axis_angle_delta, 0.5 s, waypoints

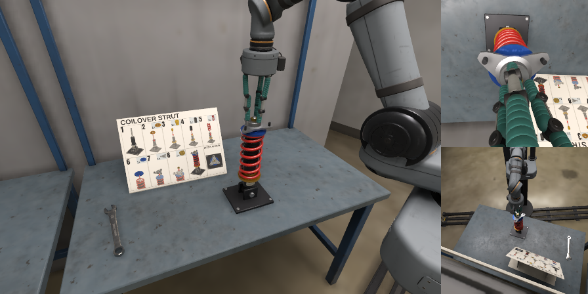R 592 -3 350, 1 0 -100, -41 91 0, 28. Base. Camera 156 535 646, 64 -57 -52, -67 -74 0

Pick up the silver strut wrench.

position: 0.6 0.2 2.3; rotation: -0.05 -0.05 1.00 10.6; gripper: 3.3
base: 0.0 0.0 0.0
